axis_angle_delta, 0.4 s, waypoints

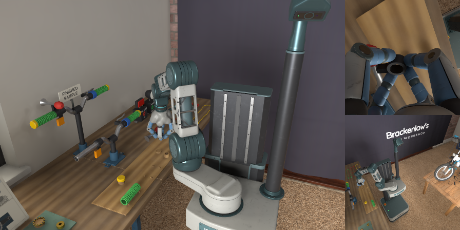R -253 -386 889, -14 -9 -99, 94 30 -16, 24, tips 0 -29 157, 16 0 156, 0 14 156, -26 0 157. Base. Camera 845 159 1570, -83 -36 -42, -39 92 -2

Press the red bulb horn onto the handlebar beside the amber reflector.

position: -3.6 -0.1 2.0; rotation: -0.30 0.74 -0.60 24.3; gripper: 0.9; thumb: 0.0 0.7 -0.3; index: -1.0 -0.1 -0.5; middle: 0.0 -0.8 -0.5; ring: 0.9 -0.1 -0.4
